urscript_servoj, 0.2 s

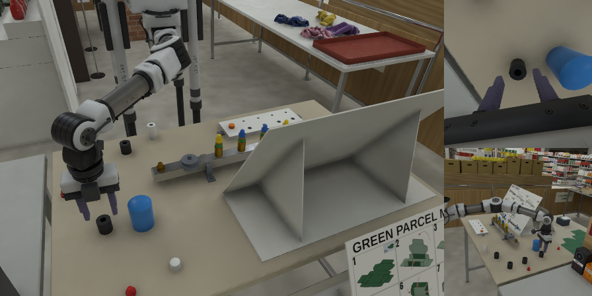R joints 5 102 109 50 68 84 -46, 842 -321 915, 0 1 -100, 10 100 1, 50. Torso joints 620. Base. Camera 1413 -266 1482, -73 32 -60, 39 92 2
servoj([0.0834, 1.7844, 1.9074, 0.8678, 1.1954, 1.4640, -0.7978])
rq_move(138)
set_torso([0.620])
set_base([0.000, 0.000, 0.0000])

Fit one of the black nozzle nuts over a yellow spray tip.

servoj([0.0804, 1.7838, 1.9073, 0.8748, 1.1975, 1.4574, -0.8023])
set_base([0.000, 0.000, -0.0001])
